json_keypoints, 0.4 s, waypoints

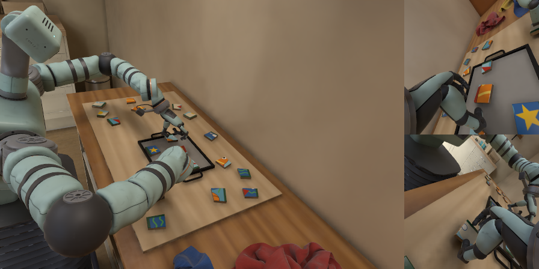R 412 -268 34, 0 0 -100, 3 100 0, 23, tips 14 15 91, 14 63 92, 6 37 53. L 560 -79 68, 5 -7 -100, -66 75 -8, 30, tips 13 -10 91, 13 -69 92, 5 -36 62. Base. Camera 194 -817 627, 46 70 -54, 86 -49 10
{"right": {"points": [411.7, -268.8, 153.8, 411.0, -289.7, 33.7, 412.5, -246.9, 33.9], "thumb": [13.8, 14.6, 90.7], "index": [13.5, 63.0, 91.7], "middle": [5.7, 37.4, 53.2]}, "left": {"points": [553.5, -70.6, 187.5, 543.3, -59.9, 65.8, 576.4, -97.3, 70.1], "thumb": [13.1, -9.8, 90.9], "index": [12.9, -68.6, 91.5], "middle": [5.4, -36.5, 62.3]}, "base": [0.0, 0.0, 0.000]}

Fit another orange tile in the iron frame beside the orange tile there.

{"right": {"points": [465.5, -215.6, 177.4, 459.1, -228.5, 57.4, 470.6, -203.4, 57.3], "thumb": [12.8, 20.6, 89.7], "index": [14.5, 55.7, 89.5], "middle": [5.7, 37.5, 53.2]}, "left": {"points": [547.0, 21.8, 187.6, 530.0, 28.0, 66.4, 576.9, 10.5, 69.3], "thumb": [13.2, -9.9, 90.9], "index": [13.2, -68.5, 91.6], "middle": [5.4, -36.5, 62.4]}}
